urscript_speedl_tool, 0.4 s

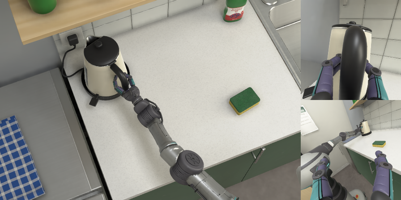R 660 1468 476, -99 7 12, 13 29 95, 83, tips 0 -50 96, 8 49 97, -8 49 97. L -121 1519 756, -61 -13 78, 79 0 61, 8, tips 0 11 94, 8 -7 95, -8 -9 96. Camera 2589, -1 91 40, 100 1 0

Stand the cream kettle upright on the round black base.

speedl(in_tool([0.000, 0.000, 0.000, 0.00, 0.00, 0.00]), a=5) # right
rq_move(0) # right
set_thumb([0.000, 0.000, 0.000]) # right
set_index([0.000, 0.000, 0.000]) # right
set_middle([0.000, 0.000, 0.000]) # right
speedl(in_tool([0.000, 0.000, 0.000, 0.00, 0.00, 0.00]), a=5) # left
rq_move(133) # left
set_thumb([0.000, 0.012, 0.002]) # left
set_index([0.000, -0.022, 0.000]) # left
set_middle([0.000, -0.012, 0.001]) # left
